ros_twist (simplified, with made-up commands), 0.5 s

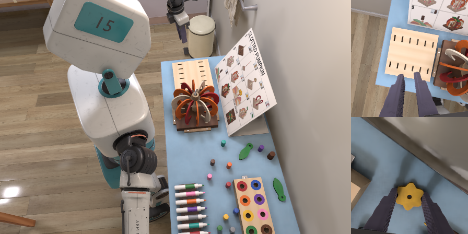R 200 -625 15, 0 0 -100, -99 -12 0, 48. L 444 281 304, 14 0 -99, 0 -100 0, 19. Base. Camera 83 -537 1138, 16 47 -87, 91 -41 -6

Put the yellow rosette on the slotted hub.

right_twist: {linear: {x: 0.006, y: 0.019, z: 0.145}, angular: {x: 0.00, y: -0.01, z: -0.01}}
right_gripper: {position: 0.038}
left_twist: {linear: {x: 0.000, y: 0.000, z: 0.000}, angular: {x: 0.00, y: 0.00, z: 0.00}}
left_gripper: {position: 0.019}
cmd_vel: {linear: {x: 0.000, y: 0.000}, angular: {z: 0.000}}
